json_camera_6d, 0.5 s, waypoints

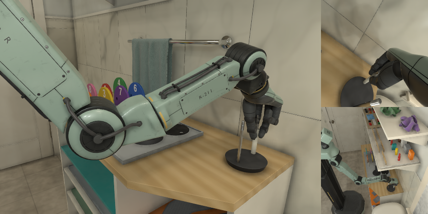R 283 74 647, 8 93 36, 76 -28 58, 2, tips 19 43 148, 31 64 150, 8 65 150, -14 52 68. Base. Camera 345, 1 -96 -29
{"arm": {"position": [0.283, 0.074, 0.647], "rotation": [-0.643, -0.229, 0.731, 0.762, -0.285, 0.581], "gripper": 0.002, "thumb": [0.019, 0.043, 0.148], "index": [0.031, 0.064, 0.150], "middle": [0.008, 0.065, 0.150], "ring": [-0.014, 0.052, 0.068]}, "base": [0.000, 0.000, 0.000]}

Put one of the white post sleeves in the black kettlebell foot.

{"arm": {"position": [0.283, 0.052, 0.640], "rotation": [-0.643, -0.229, 0.731, 0.762, -0.284, 0.581], "gripper": 0.004, "thumb": [0.019, 0.042, 0.148], "index": [0.031, 0.065, 0.150], "middle": [0.008, 0.066, 0.150], "ring": [-0.014, 0.052, 0.068]}, "base": [0.000, 0.000, 0.000]}
